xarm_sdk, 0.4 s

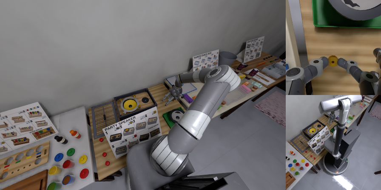R 521 -371 101, 1 -1 -100, -5 100 -1, 19, tips 0 -23 175, 30 98 175, 0 19 178, -30 101 174. Base. Camera 13 131 940, 61 -21 -77, -32 -95 0
arm.set_servo_cartesian([521.0, -371.4, 100.9, -179.5, 0.4, -177.0])
arm.set_gripper_position(104)
arm.move_thumb(0.0, -23.0, 175.5)
arm.move_index(30.3, 97.6, 174.9)
arm.move_middle(0.0, 19.0, 177.9)
arm.move_ring(-30.3, 100.8, 173.9)
base.move(0.0, 0.0, 0.0)

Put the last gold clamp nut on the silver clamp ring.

arm.set_servo_cartesian([520.1, -321.0, 178.7, -179.8, 0.1, -177.0])
arm.set_gripper_position(22)
arm.move_thumb(0.0, -12.0, 171.9)
arm.move_index(30.3, 94.2, 176.3)
arm.move_middle(0.0, 1.8, 171.6)
arm.move_ring(-30.3, 97.8, 174.9)
